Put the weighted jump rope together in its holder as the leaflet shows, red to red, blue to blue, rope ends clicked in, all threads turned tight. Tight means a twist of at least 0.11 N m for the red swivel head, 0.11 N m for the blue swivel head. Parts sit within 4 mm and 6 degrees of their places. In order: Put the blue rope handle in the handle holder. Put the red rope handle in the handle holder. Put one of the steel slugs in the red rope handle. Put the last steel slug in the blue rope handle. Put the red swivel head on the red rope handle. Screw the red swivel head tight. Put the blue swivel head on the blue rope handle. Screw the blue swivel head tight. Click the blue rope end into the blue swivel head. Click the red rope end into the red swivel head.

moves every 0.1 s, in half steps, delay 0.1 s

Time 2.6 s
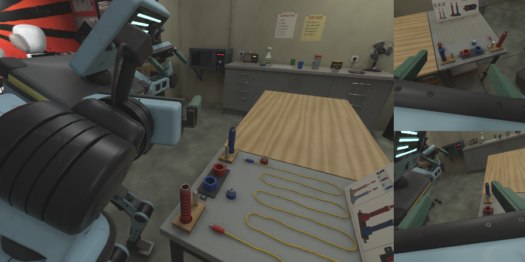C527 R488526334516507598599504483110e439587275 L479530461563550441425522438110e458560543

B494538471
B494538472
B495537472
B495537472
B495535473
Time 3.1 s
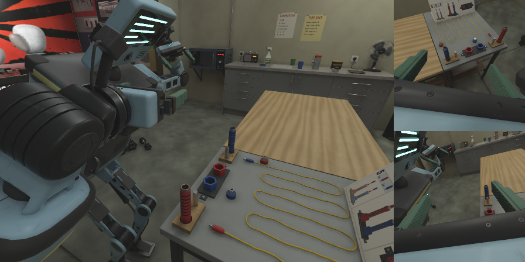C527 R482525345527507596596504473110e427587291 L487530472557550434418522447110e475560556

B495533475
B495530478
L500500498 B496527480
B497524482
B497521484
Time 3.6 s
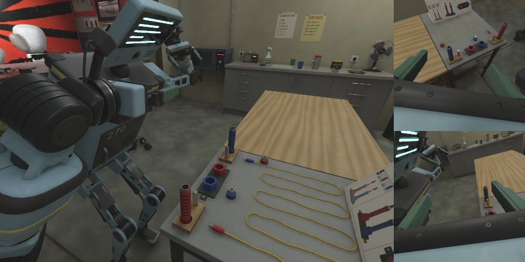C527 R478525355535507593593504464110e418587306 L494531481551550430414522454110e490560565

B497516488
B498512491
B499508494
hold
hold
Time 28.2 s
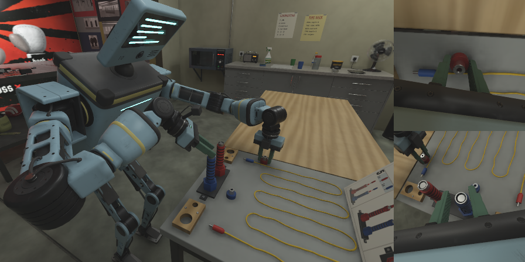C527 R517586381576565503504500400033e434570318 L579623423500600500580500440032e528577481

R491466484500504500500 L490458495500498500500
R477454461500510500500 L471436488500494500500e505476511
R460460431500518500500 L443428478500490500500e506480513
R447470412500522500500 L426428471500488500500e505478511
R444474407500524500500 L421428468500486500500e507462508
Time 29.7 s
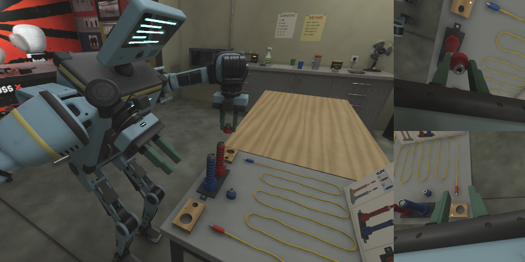C527 R491568339572564475467500406033e397560306 L529575404500600500594500466032e526538478

L486512494498498501500
hold
hold
hold
L500520500
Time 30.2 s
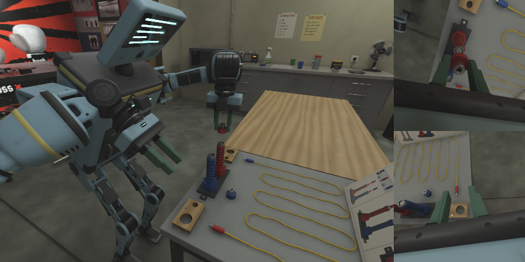C527 R491568339572564475467500406033e397560306 L525575403500600500595500468032e526538477

L500538500
L500546500
L500542500
L500536500
L500524500
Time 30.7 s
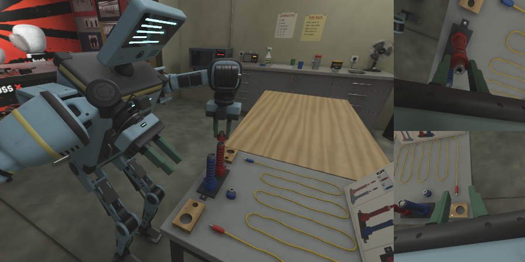C527 R491568339572564475467500406033e397560306 L525584403500600500595500468032e527543478

L500518500
L500514500500506500500
L500508500500544500500e501500502
L500506500500584500500
L500506500503602501500
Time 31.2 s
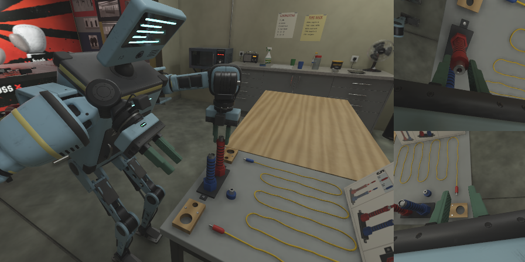C527 R491568339572564475467500406033e397560306 L525588403500600500590500456032e528545478

L500506500503604501500
R500500500 L500506500503604501500e501508497
L500506500503606501500
L500506500503606501500
L500506500503606501500e501510496
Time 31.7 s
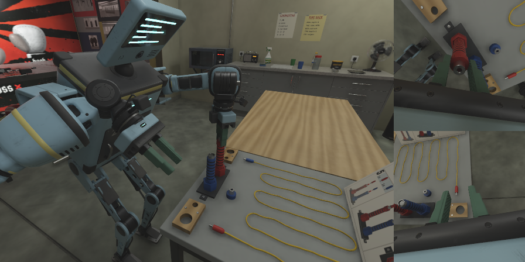C527 R491568339572564475467500406033e397560306 L525588403500600499515499401032e528547478

L501506502503606501500
L501506502503606501500e501502502
L501506502503606501500
L501506502504604501500
L500506500504606501500
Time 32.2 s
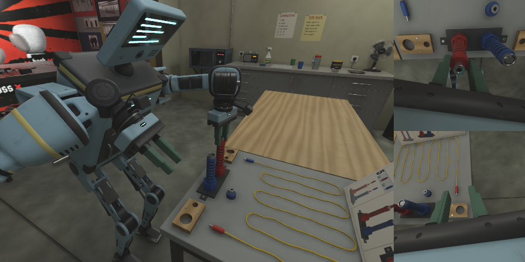C527 R491568339572564475467500406033e397559306 L525588403500600499426499432032e529549478

L500506500503598501500
L501506502503562501500
hold
L500506500500504500500
L500506500500502500500
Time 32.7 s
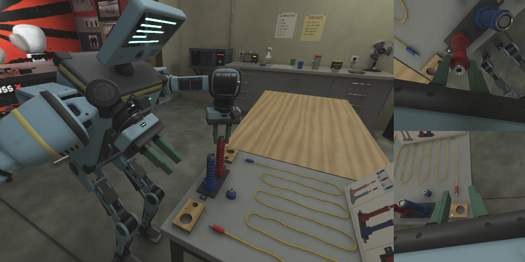C527 R491568339572564475467500406033e397560306 L525588403500600500400500492032e529551477

hold
hold
L500506500500500500510
hold
hold
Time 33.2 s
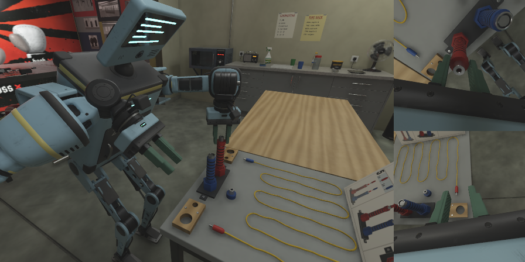C527 R491568339572564475467500406033e397560306 L525589403500600500400500493040e529551477

hold
L500498500500492500500e499492498
L500498500500454500500e499490498
Re498494501 L500500500499412498500
L500500500499392498500
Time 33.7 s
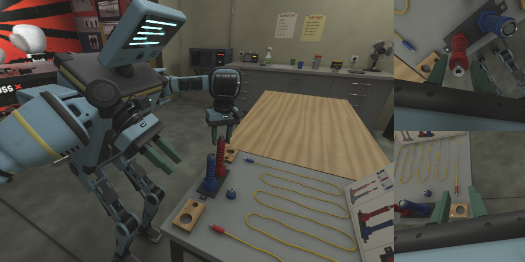C527 R491569339572564475467500406033e397560306 L525589403500600500405500469042e529550477

L500498500499390498500
L500504500499388498500
L500498500497388499500e501494502
L500498500497388499500
L500498500499388498500e500488500
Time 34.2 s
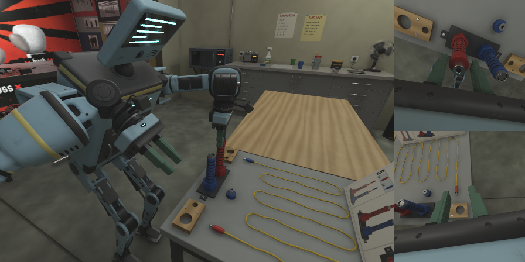C527 R491569339572564475467500406033e396559306 L525589403500600500478500402042e528549478

L500500500499390498500
L500500500499390498500
L500500500499388498500e498492501
L500500500497388499500
L500500500497390499500e499488503
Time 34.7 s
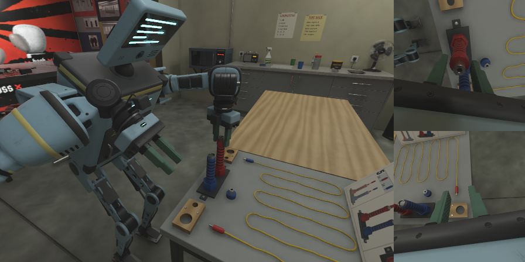C527 R491568339572564475467500406033e397559306 L525589403500600500573500432042e528546478

L500502500500388500500
L502500499499388498500
L500500500499390498500e498490501
L501498502497390499500
L500498500497388499500e498486507
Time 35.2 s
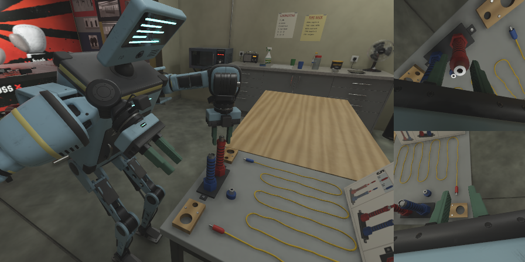C527 R491568339572564475467500406033e396559306 L525589403500600500596500529042e528544478

L500502500499388498500
L500500500499390498500
L500498500497390499500e497484505
L500500500497388499500
L500498500497388499500
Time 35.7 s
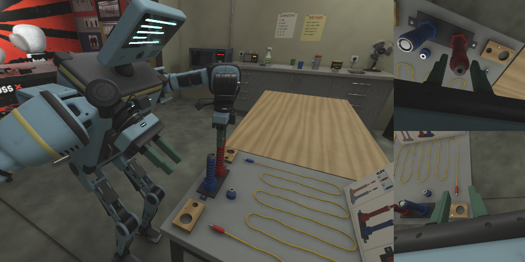C527 R491568339572564475467500406033e397559306 L525589403500600500523500597042e527541479

L500500500497388499500e496484501
L500500500499388498500
L500500500499390498500
L500500500497388499500e497486503
L503500501497396499500
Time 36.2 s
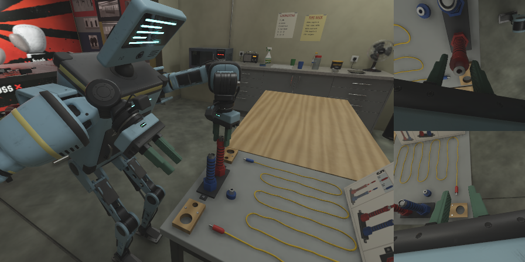C527 R491568339572564475467500406033e397560306 L525589403500600500427500568042e526537479

L501498502500436500500
L500500500500478500500
hold
hold
L500500500500500500486
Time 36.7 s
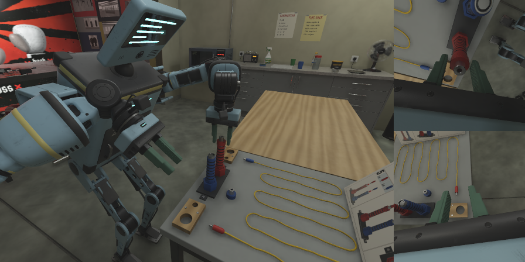C527 R491568339572564475467500406033e396559306 L525588403500600500406500535042e526535479

hold
hold
hold
L500500500500508500500
L500500500500546500500
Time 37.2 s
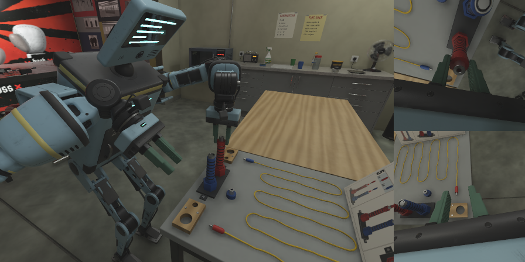C527 R491568339572564475467500406033e396559306 L525588403500600500407500536032e526535479

L500502500501588502500e503508501
L500502500501608502500
L500502500503610501500
L500502500503610501500
L500502500503612503500e503514495
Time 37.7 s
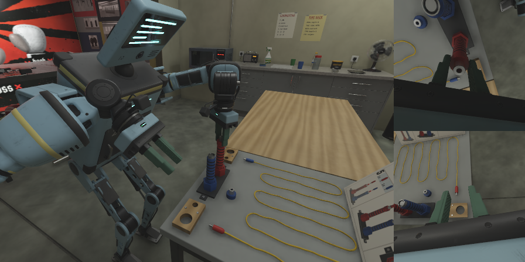C527 R491568339572564475467500406033e397559306 L525588403501600499465501594032e527538479

L500502500503612501500
L498502501503612501500
L499502503503612501500e502508499
L501502502504610501500
L500502500504610501500
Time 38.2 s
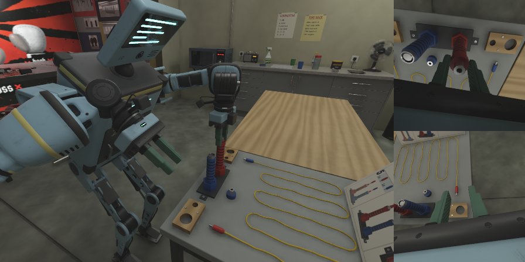C527 R491568339572564475467500406033e397559306 L525589403500600499564501577032e528542479

L500502500503612501500
L500502500503612501500e501508496
L500502500503612501500
L500502500500612500500
L500502500501612502500e500504500
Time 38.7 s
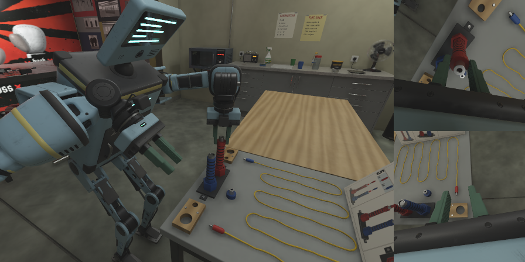C527 R491568339572564475467500406033e396559306 L525589403500600500599500484032e528545478

L500502500503610501500
L500502500503610501500
L500502500503612501500
L500502500503612501500e501506497
L500502500503610501500
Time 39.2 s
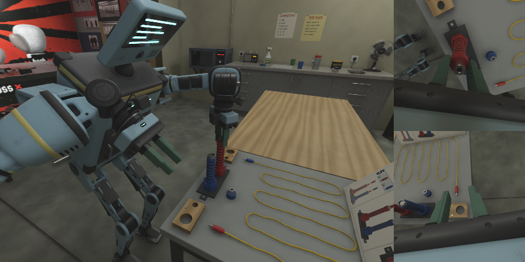C527 R491568339572564475467500406033e397559306 L525589403501600500535500406032e528547478

L500502500503610503500
L500502500503612503500e500504500
L500502500503612501500
L500502500503612501500
L500502500503612501500
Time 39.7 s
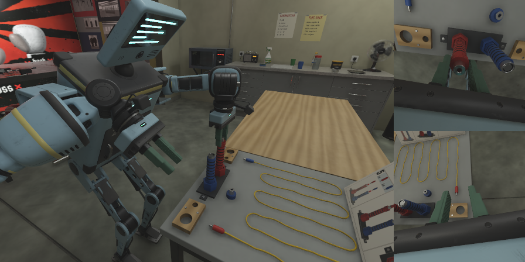C527 R491568339572564475467500406033e397559306 L525589403500600500437500422032e528549478

L500502500501610502500e501502502
L500502500501604502500
L500502500500566500500
L500500500500524500500
hold
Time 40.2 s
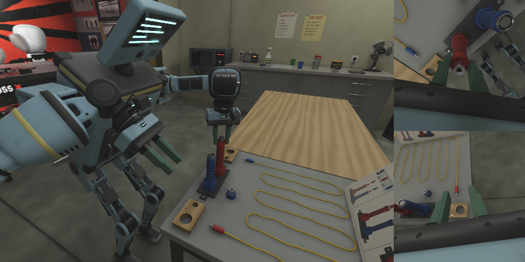C527 R491568339572564475467500406033e396559306 L525589403500600499400500492032e529550477

hold
L500500500502498499510
L500500500502500499509
L500500500500500500500
hold
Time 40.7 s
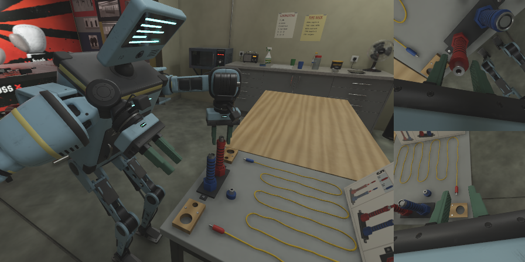C527 R491568339572564475467500406033e396559306 L525589403500600500400500492042e528550477

L500500500500492500500
L500500500500454500500
L500500500499412498500
L500500500499392498500e499492504
L500500500497388499500
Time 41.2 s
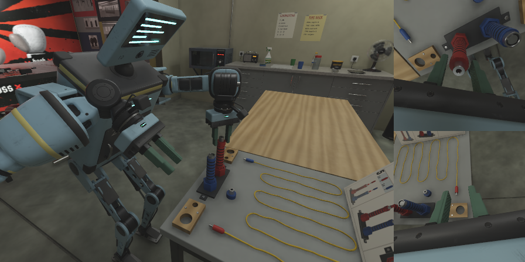C527 R491568339572564475467500406033e396559306 L525589403500600500413500450041e529550477

L500500500497390499500
L500502500499390498500e500496500
L500500500499388498500
L500500500499388498500e499486504
L500498500499388498500
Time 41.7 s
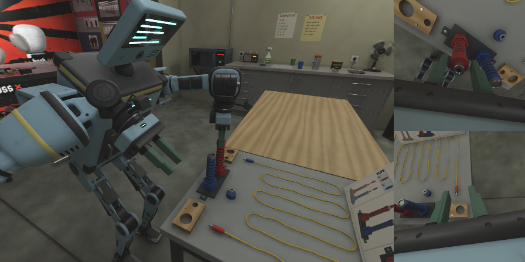C527 R491568339572564475467500406033e396560306 L525589403500600500500500400041e528549478

L500500500499388498500
L500500500497390499500
L500500500497390499500e501492502
L500500500499388498500
Re500498500 L500500500499388498500e498486501
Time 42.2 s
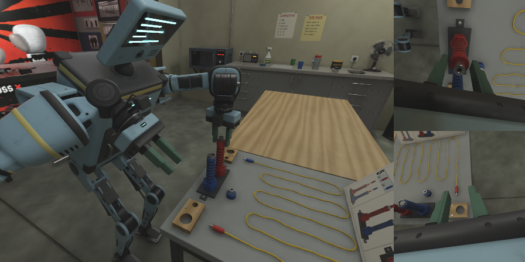C527 R491568339572564475467500406033e396559306 L525589403500600500586500449041e528547478

L500500500497388499500
L503498501497388499500
L500498500497388499500e498488501
L500500500500388500500
L500500500500390500500e497486503
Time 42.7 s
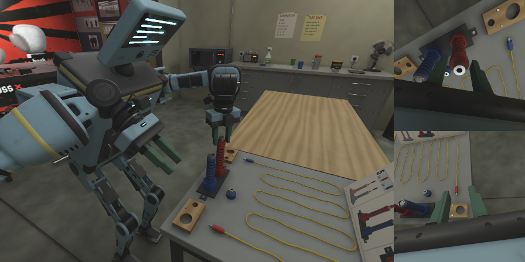C527 R491568339572564475467500406033e396559306 L525589403500600500587500549041e528544479

L500500500499390498500
L500500500497388499500
L500500500497390499500e498488501
L500500500499390498500
L500498500499388498500e496484501
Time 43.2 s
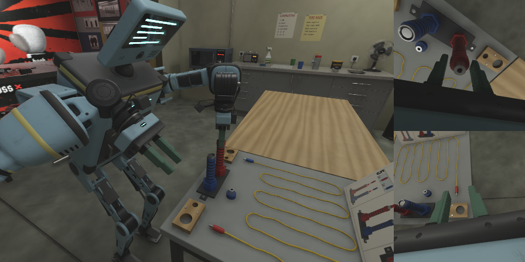C527 R491568339572564475467500406033e396559306 L525589403500600500502500600041e527541479

L500502500497388499500
L502500499497388499500e496484501
L500500500499390498500
L500498500499396498500
L500500500499434498500
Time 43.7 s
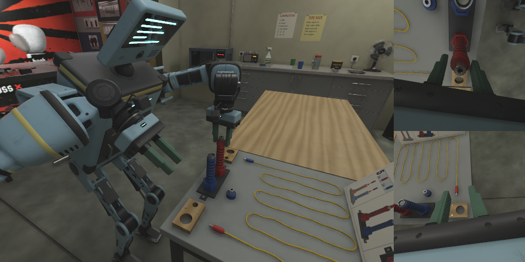C527 R491568339572564475467500406033e396559306 L525589403500600500415500552041e526537479

hold
hold
L500500500500500500500
hold
L500500500500500500486
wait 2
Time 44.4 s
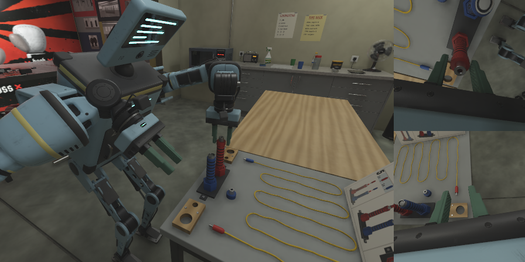C527 R491568339572564475467500406033e396559306 L525589403500600500406500535033e526536479

hold
L500500500500508500500
L500500500501546502500e500500500
L500500500501588502500
L500500500501608502500
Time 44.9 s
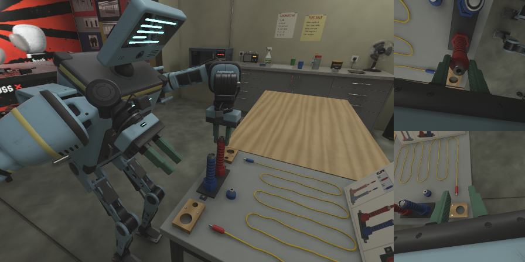C527 R491568339572564475467500406033e396559306 L525589403500600500417500556032e526536479

L499500503503610501500e504514499
L499500503503610501500
L500502500503612503500
L500502500503612503500e502512493
L498502501503612501500
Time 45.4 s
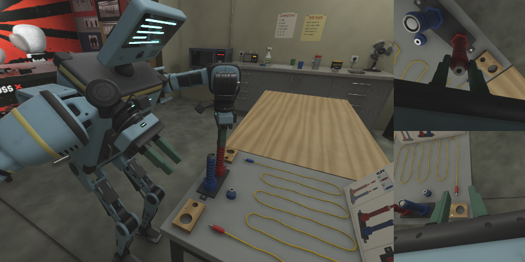C527 R491568339572564475467500406033e396559306 L525589403500600499506501600032e527541479

L498502501503612501500
L501502502504612501500e501510496
L501502502504610501500
L500502500503612501500
L500500500502612499500e501508496
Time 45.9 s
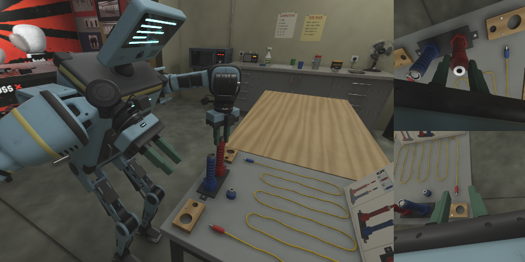C527 R491568339572564475467500406033e396559306 L525589403500600500589500545032e528544479

L500502500502612499500
L500502500503612501500e501508496
L502502499503612501500
L500502500501612502500e502508499
L500502500501610502500
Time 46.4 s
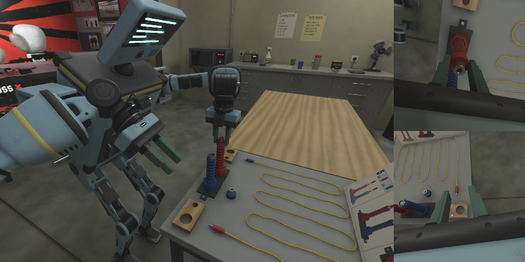C527 R491568339572564475467500406033e396559306 L525589403500600500584500445032e528546478

L500502500503612501500
L500502500503612501500e500502500
L498502501503610501500
L498502501503610503500
L500502500503612503500
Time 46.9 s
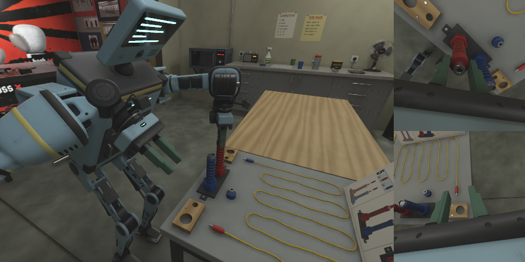C527 R491568339572564475467500406033e396558306 L525589403501600499495499400032e528548478

L500502500503612501500e500502500
L500502500503612501500
L500502500503612501500
L500502500503612501500
L501502502503604501500
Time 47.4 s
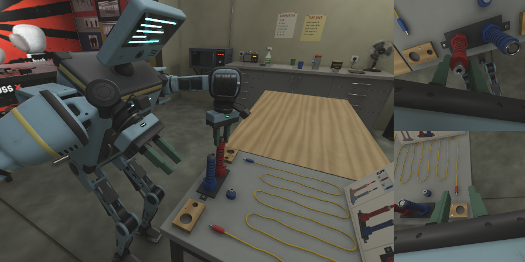C527 R491568339572564475467500406033e396559306 L525589403500600500411500455032e529550477

L501500502500564500500
L500500500500522500500
hold
hold
L500500500500500500510
L500500500500500500509
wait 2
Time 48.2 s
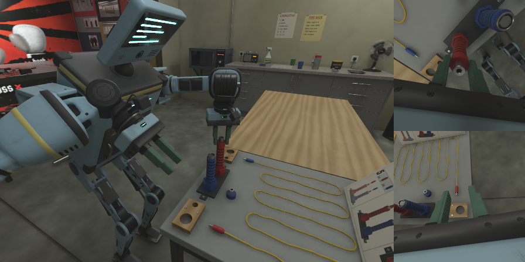C527 R491568339572564475467500406033e396559306 L525589403500600500400500492032e529551477

hold
hold
L500500500500492500500e500494500
L500500500499454498500e500492500
L500500500499412498500
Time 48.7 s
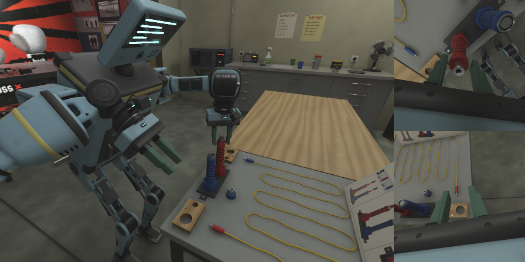C527 R491569339572565475467500406033e396559306 L525589403500600500401500485041e529551477

L500498500499392498500e499490503
L500500500497390499500
L500502500497390499500
L500504500499388498500e500498500
L502498499499388498500
